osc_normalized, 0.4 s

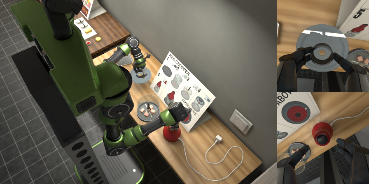R 385 -236 968, 0 0 -100, -50 -87 0, 71, tips 0 -45 146, 12 44 147, -12 44 147. L 451 180 932, 1 1 -100, 2 -100 -1, 49, tips 0 32 144, 12 -34 146, -12 -34 146. Base. Camera -108 -711 2217, 30 49 -82, 83 -56 -4

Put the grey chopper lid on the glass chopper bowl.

[-0.001, -0.002, 0.000, 0.000, 0.000, 0.000, -0.14, 0.000, 0.000, 0.000, 0.000, 0.000, 0.000, 0.000, 0.000, 0.000, -0.167, -0.297, 0.096, 0.000, 0.000, 0.000, 0.46, 0.000, 0.000, 0.000, 0.000, 0.000, 0.000, 0.000, 0.000, 0.000, 0.000, 0.000, 0.000]
